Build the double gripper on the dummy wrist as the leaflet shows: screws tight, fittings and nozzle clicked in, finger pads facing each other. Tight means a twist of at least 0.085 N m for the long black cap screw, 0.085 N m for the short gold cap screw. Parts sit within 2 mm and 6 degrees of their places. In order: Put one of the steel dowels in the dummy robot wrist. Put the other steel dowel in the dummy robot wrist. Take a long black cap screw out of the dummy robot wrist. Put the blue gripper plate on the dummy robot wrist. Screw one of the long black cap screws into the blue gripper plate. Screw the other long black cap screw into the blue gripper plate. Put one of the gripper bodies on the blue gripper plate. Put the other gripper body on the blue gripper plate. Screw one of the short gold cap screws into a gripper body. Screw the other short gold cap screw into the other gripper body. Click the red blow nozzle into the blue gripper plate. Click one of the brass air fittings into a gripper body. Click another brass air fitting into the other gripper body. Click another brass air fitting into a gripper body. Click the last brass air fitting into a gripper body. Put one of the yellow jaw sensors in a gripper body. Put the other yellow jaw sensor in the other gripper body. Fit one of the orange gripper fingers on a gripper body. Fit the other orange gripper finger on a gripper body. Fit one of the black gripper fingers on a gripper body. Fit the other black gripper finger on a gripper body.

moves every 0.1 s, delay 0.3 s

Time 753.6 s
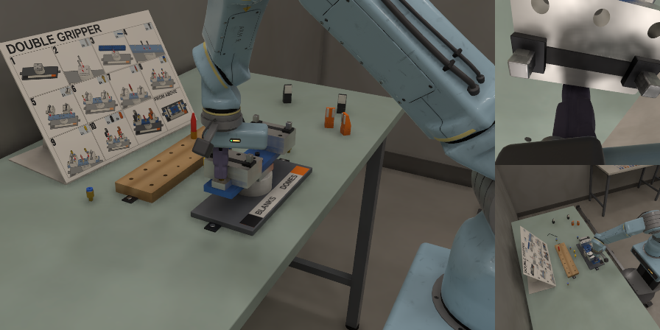C527 R492613464499600500600501491000e512508407

R500519500500527499500
R500519500500528499500
R500519500499528499500
R500519500499528499500
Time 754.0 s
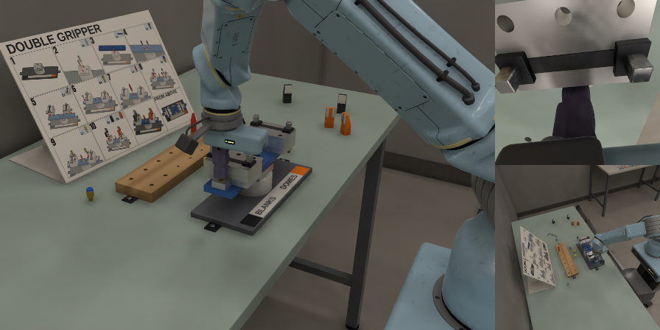C527 R492613464499600500591501458000e508511404

R500517499499525499500
R500509499499516499500
R500500499
R500498499500502500500
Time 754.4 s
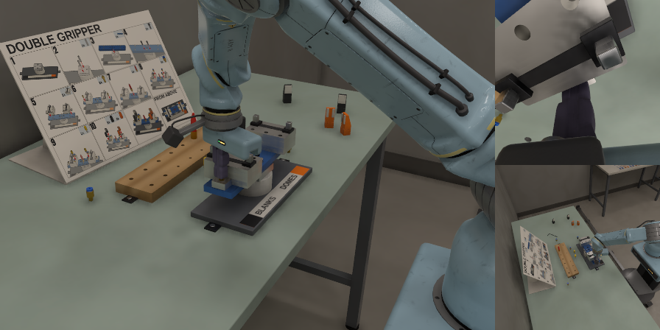C527 R492613465500600500564501423000e504516399

hold
hold
hold
R498499502500500500514
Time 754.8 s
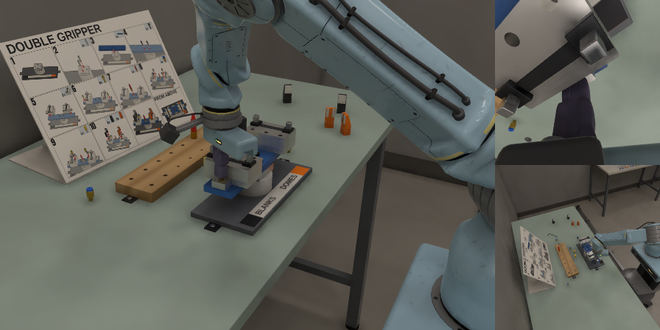C527 R492613464500600500559500419000e504516398

R496498504
hold
R500500501
hold
hold
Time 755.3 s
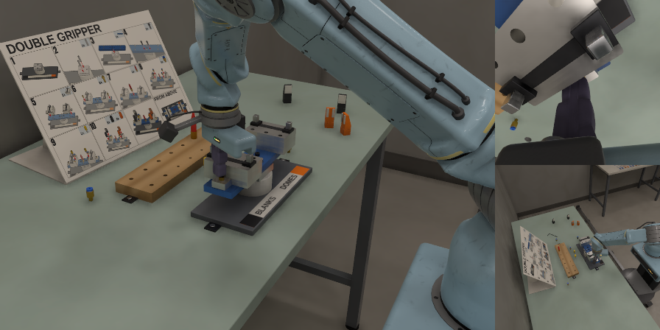C527 R491612466500600500559500419000e504516399

hold
hold
R499499501
R499496501
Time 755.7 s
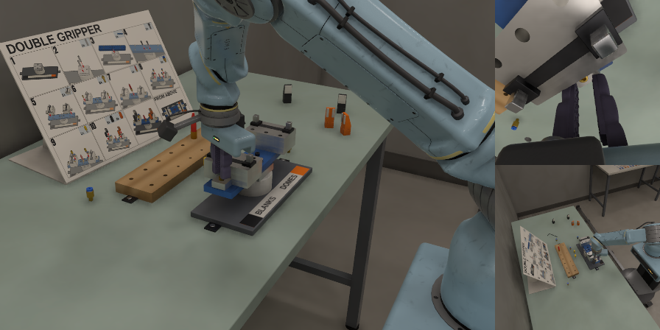C527 R491612466500600500559500419014e504516399

R499486501
R499475502500499500500
R498466509501495499500
R496465519502491498510
R492479533502484497500e501502520
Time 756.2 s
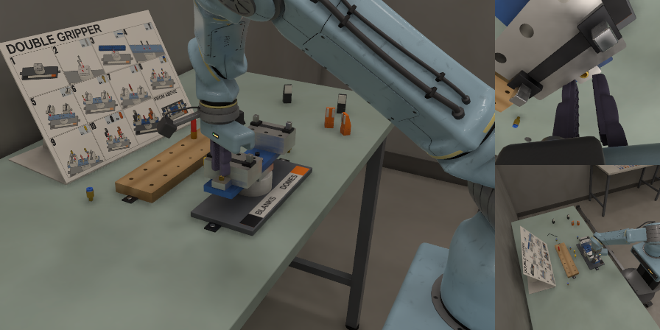C527 R490608466500600500560500420014e506513398

R490497543503479497500
R488509548504477497500
R488511547505476497500
R488512547505476497500
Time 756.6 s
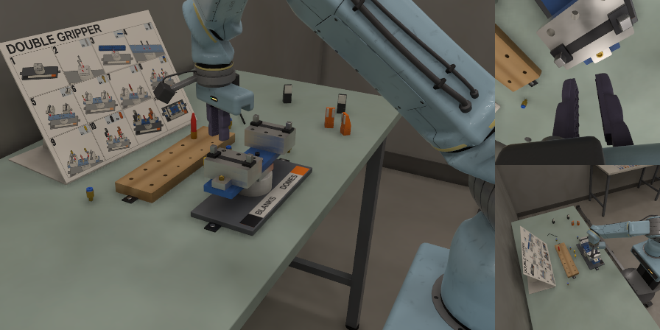C527 R488596477503600503573500432024e507513406

R488514547505477498500
R488514547505477499500
R487513547505476499500
R487513547506476500500
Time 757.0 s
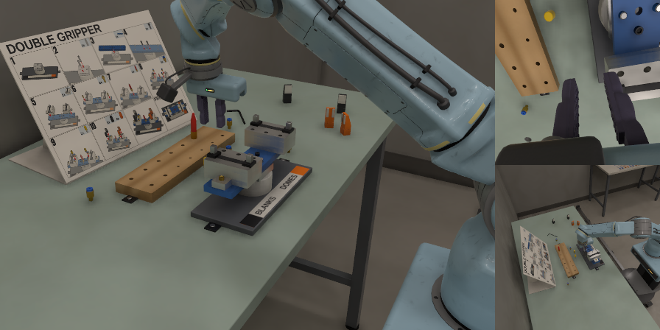C527 R483600495505599510591499458024e506519418

R487513547506476501500
R487513547506477501500
R487513545506478501500
R490510535504482501500
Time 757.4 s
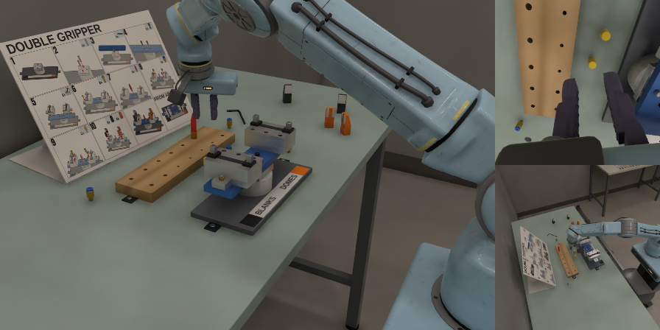C527 R477606518501598520600500497024e508532439

R493506523503488502500
R496504512502494501500
hold
hold
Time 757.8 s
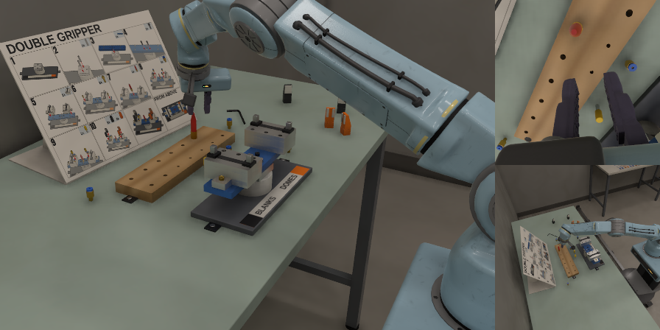C527 R473611535494597525597499526024e512542452

hold
R498503507
R496507513
R498513513
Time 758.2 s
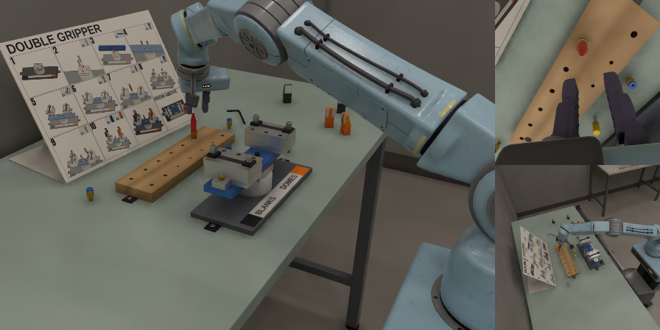C527 R472611537493596526596499529024e512543453

R499517508500500501500
R498519505
R499518505
R500517505
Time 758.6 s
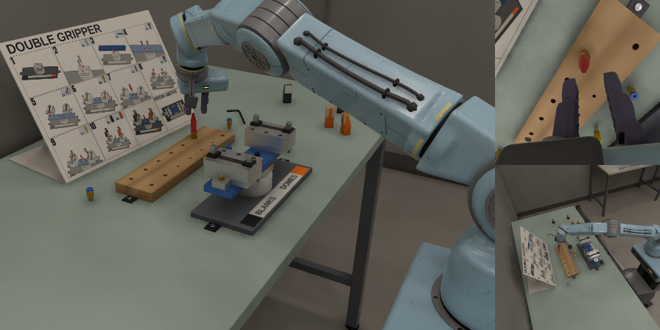C527 R471614541493596526596499529024e513550457

R500514504
R499509502
R500503501
hold
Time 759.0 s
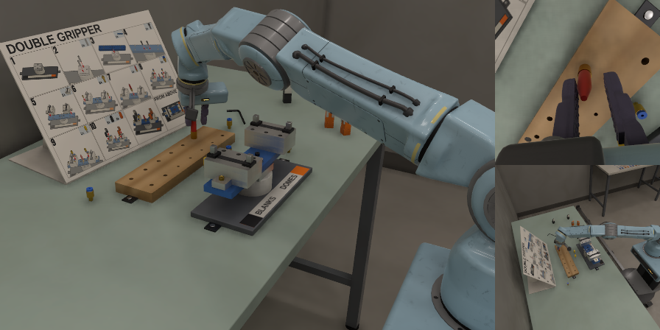C527 R471622543492596526596500529024e514556460

R500500500500500500476
hold
R500500500
hold
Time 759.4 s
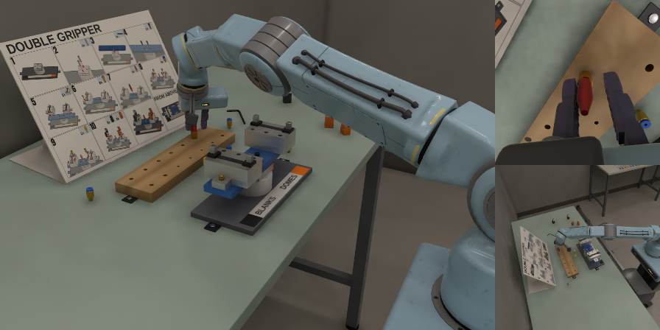C527 R471624544492596526596500529024e514558461

hold
hold
hold
hold
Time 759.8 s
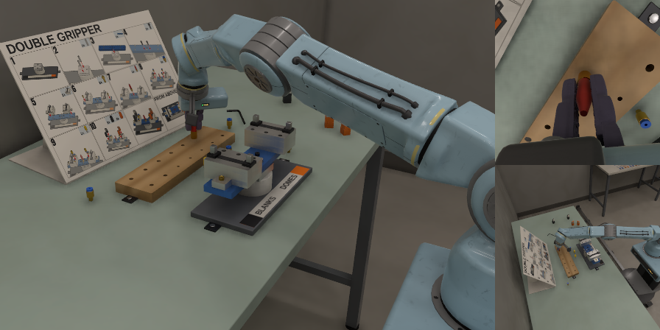C527 R470624544492596526596500529011e514558461

R500491500
R501481499
R505473493
R509471486
R513476477e493457473
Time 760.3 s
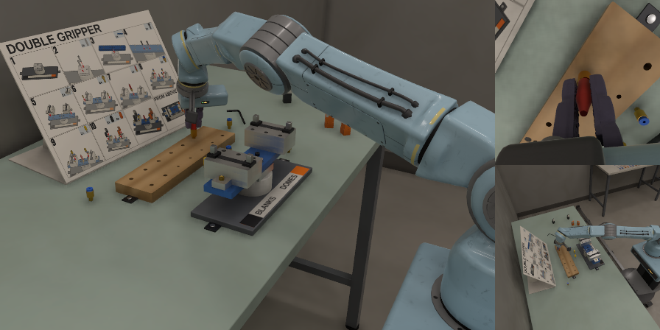C527 R471620544492596526596500529011e514556461

R518484472
R520488468
R524488464
R526487460
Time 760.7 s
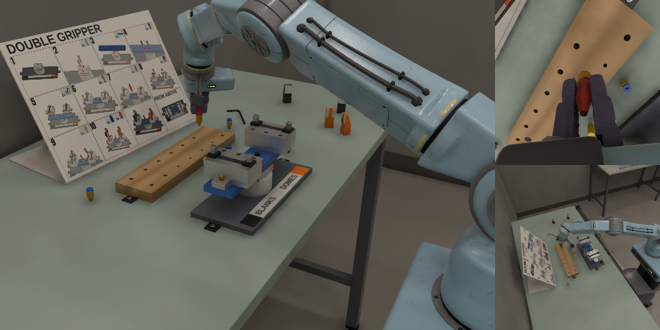C527 R476610535491596527596501529011e512537450

R528485456
R530484453
R530484452500500499500
R530486454
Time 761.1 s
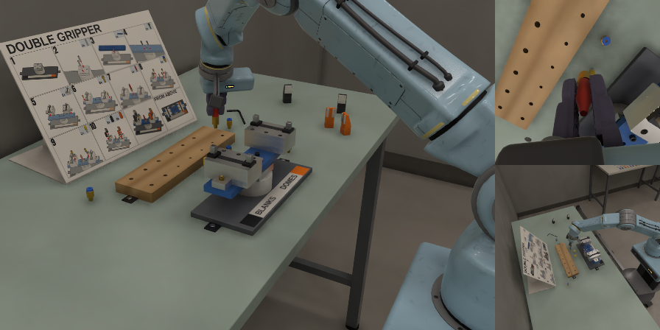C527 R488605517491596527596501529011e516517436

R527495458
R524507464
R514518478
R505523493
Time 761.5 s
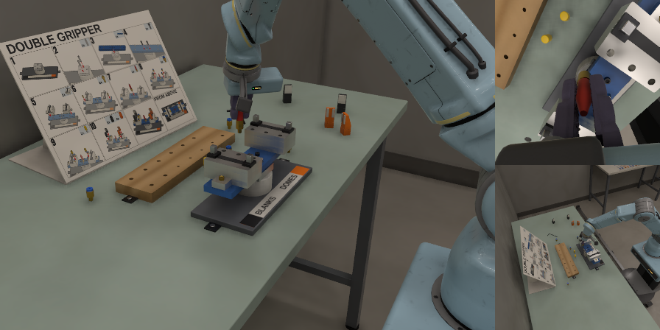C527 R501600497491596527596500529011e524501422

R501517500
hold
hold
hold
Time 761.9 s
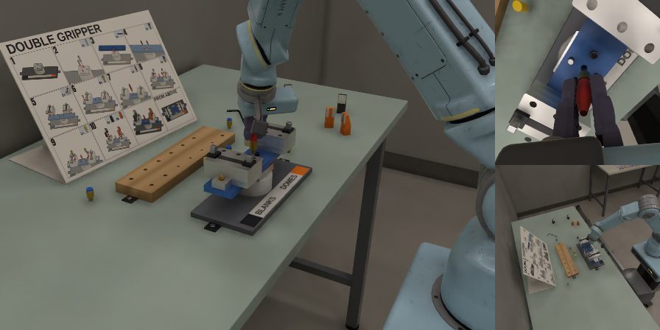C527 R504608491492596526596500529011e525501423

R499502502
R499503503500499500500
R499503502
R500503501
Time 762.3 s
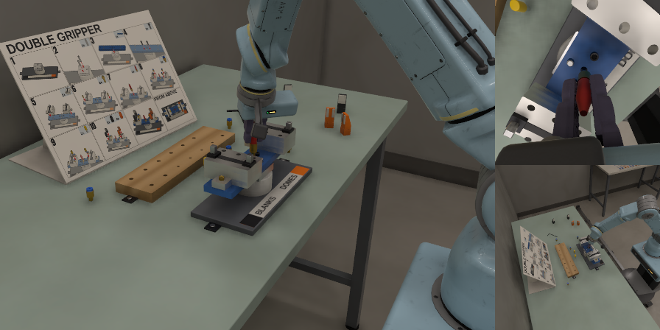C527 R504608491492596526596500529011e525501423

R500506500
R500509500
R500512499
R500516499
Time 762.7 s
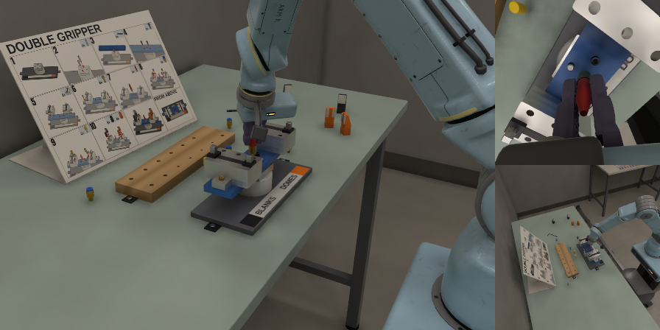C527 R504610492492596526595500530011e525502425

R500517500
hold
R500515500
hold
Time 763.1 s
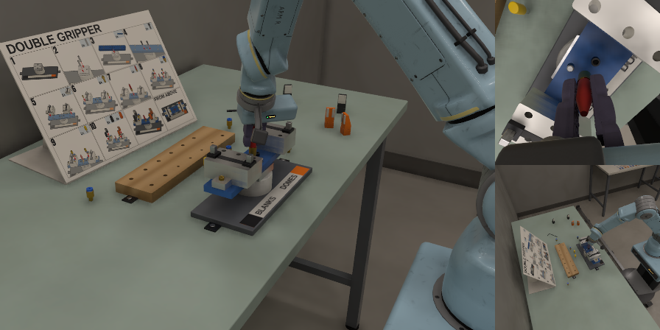C527 R504610492491596528595500530012e524502425

R500514500
R500509500
R500503500e497502499
R500497500
R500492500
R500491500
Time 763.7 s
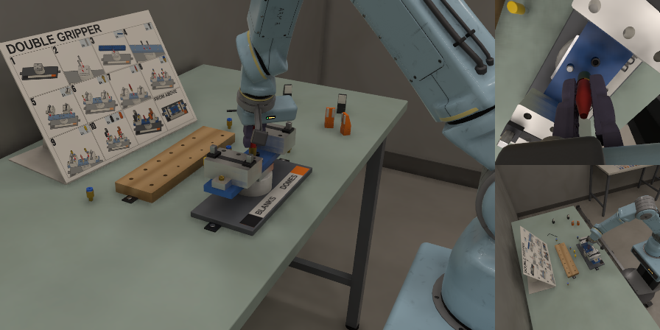C527 R504610492492596528595500530011e524502425

hold
hold
hold
R500504500
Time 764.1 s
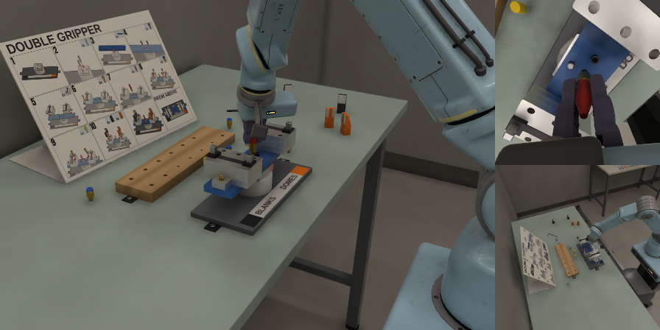C527 R504608492492596526595500530011e524502423

R500507500
R500510500
R500511500
R500512501
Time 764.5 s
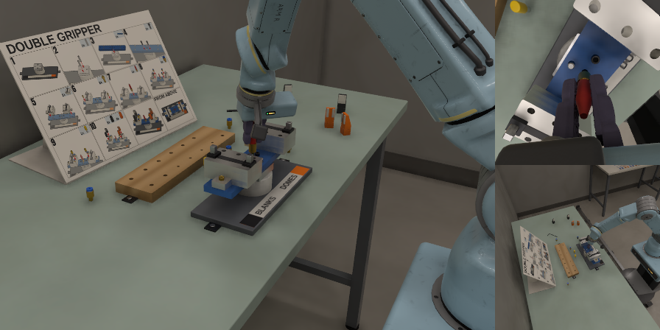C527 R504609492492596526595500530011e524502424

R500513502
R500510502
R500508502
hold
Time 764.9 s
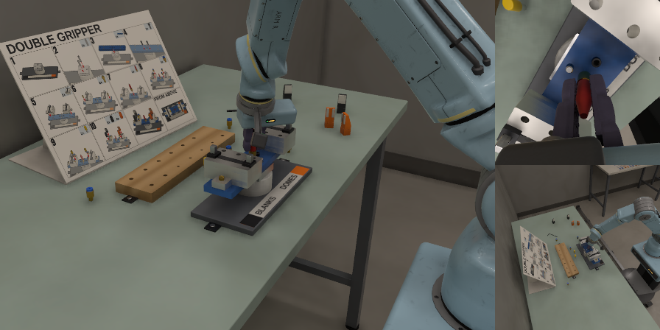C527 R504613492492596526595500530011e523504426

hold
R500503503
R500499503
R500498502
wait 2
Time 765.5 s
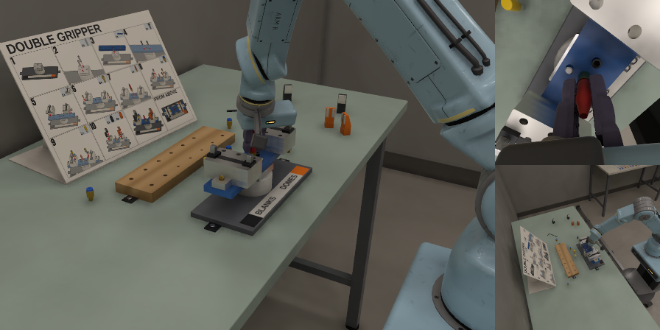C527 R504613492492596526595500530011e523504426

hold
R499498502501500500514
R499498502501500500507
hold
hold
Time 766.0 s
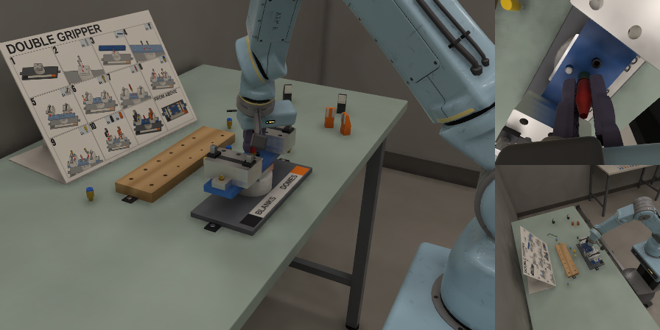C527 R504613492492596526595500530012e523504426

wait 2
R499499500
R499496500
R499486500
R500476500
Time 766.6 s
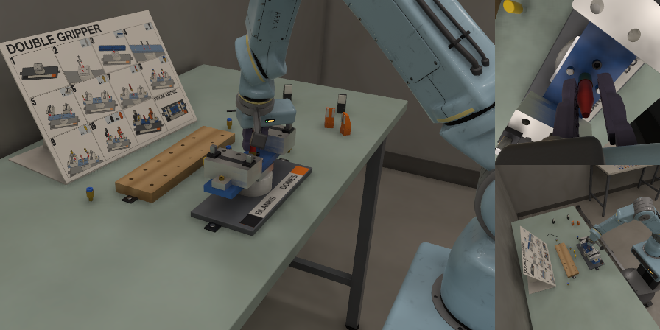C527 R504612492492596526595500530018e523504425

R500468500
R502466503499499500500
R509478516497494499500
R516496530495488498505
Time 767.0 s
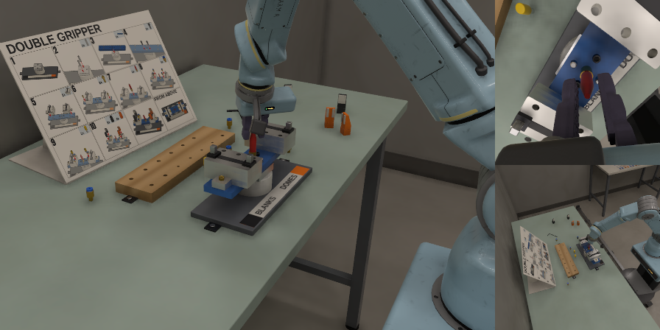C527 R504605492492596526595500530018e524501422

R521508541493485497500
R523511543493483496500
R524512544493482496500
R525514545493482496500e510527547
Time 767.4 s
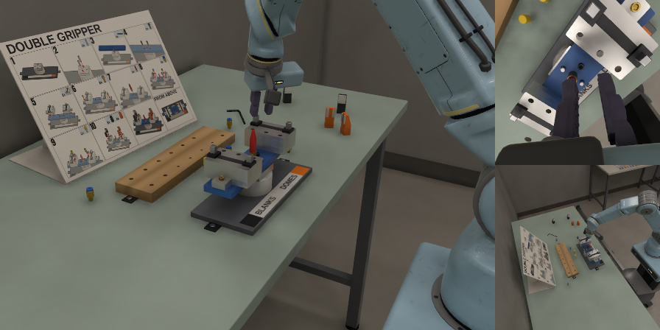C527 R508598501491598520591500542020e530498426

R525516544493483495500
R523520542494483495500
R519533534496486496500
R513544523498491497500
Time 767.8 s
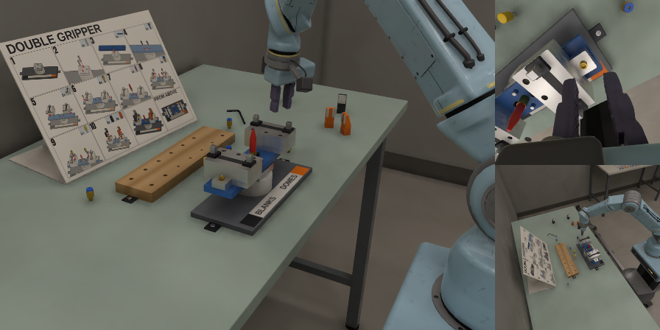C527 R520604523495600505574500567023e536512452

R506543512499495498500
R502532505
R500516501
R500505500
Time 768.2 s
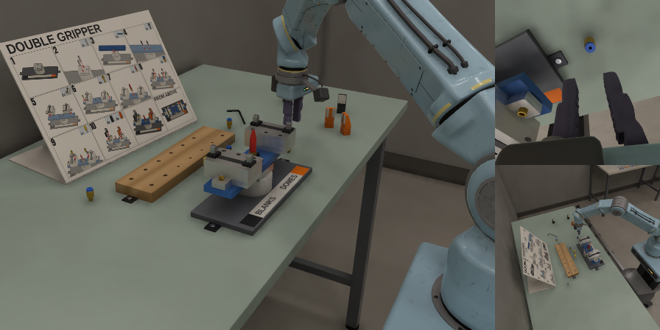C527 R527621534500600500563500578023e538527466

hold
hold
R498507503
R497514505
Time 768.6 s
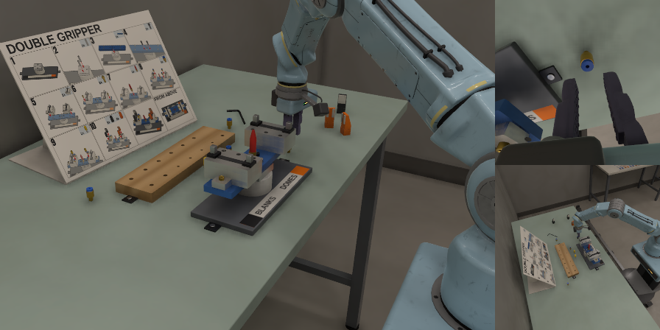C527 R527625534500600500563500578023e538529467

R498518505
R500516502
R501510501
hold
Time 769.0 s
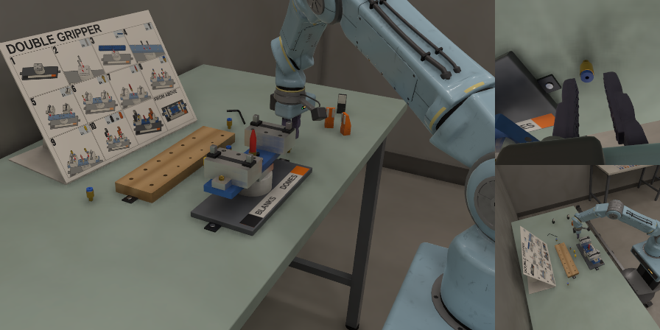C527 R526630536500600500563500578023e537533469

hold
R499499500500500500476
hold
R500500500
hold
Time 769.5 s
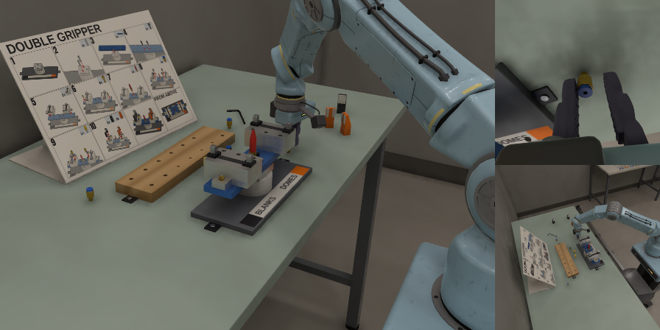C527 R526632536500600500563500578023e537535470

hold
hold
hold
hold
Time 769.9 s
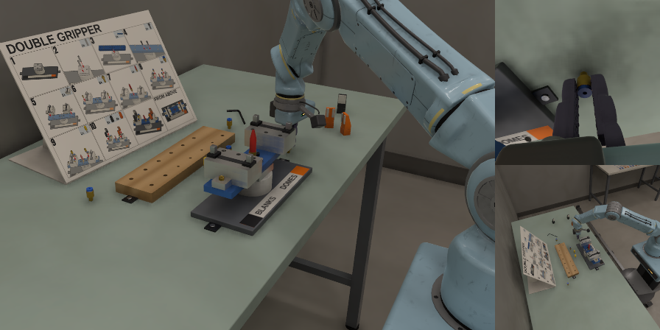C527 R526632536500600500563500578012e537535470

R500490500
R500477500
R500461500
R499452499500501500500
R495450493500506500500
